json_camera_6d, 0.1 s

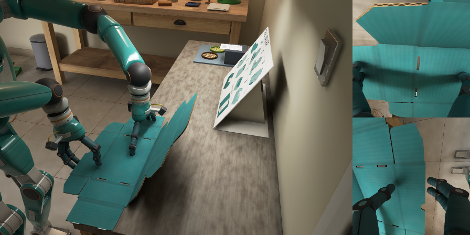R -271 130 803, 24 83 50, -94 8 33, 67, tips 0 -43 146, 12 41 147, -12 42 147. L -115 65 930, -2 82 58, -23 56 -80, 126, tips 0 98 128, 12 -97 132, -12 -97 132. Base. Camera 1383, 2 -82 -57
{"right": {"position": [-0.271, 0.130, 0.803], "rotation": [-0.231, 0.552, -0.801, -0.942, 0.079, 0.325], "gripper": 0.067, "thumb": [0.000, -0.043, 0.146], "index": [0.012, 0.041, 0.147], "middle": [-0.012, 0.042, 0.147]}, "left": {"position": [-0.115, 0.065, 0.930], "rotation": [0.973, 0.147, -0.179, -0.231, 0.557, -0.797], "gripper": 0.126, "thumb": [0.000, 0.098, 0.128], "index": [0.012, -0.097, 0.132], "middle": [-0.012, -0.097, 0.132]}, "base": [0.000, 0.000, 0.000]}

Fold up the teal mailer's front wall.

{"right": {"position": [-0.250, 0.129, 0.796], "rotation": [-0.222, 0.554, -0.803, -0.947, 0.073, 0.313], "gripper": 0.068, "thumb": [0.000, -0.043, 0.146], "index": [0.012, 0.041, 0.147], "middle": [-0.012, 0.042, 0.147]}, "left": {"position": [-0.116, 0.076, 0.939], "rotation": [0.972, 0.155, -0.176, -0.233, 0.549, -0.803], "gripper": 0.126, "thumb": [0.000, 0.089, 0.135], "index": [0.012, -0.089, 0.138], "middle": [-0.012, -0.089, 0.137]}, "base": [0.000, 0.000, 0.000]}
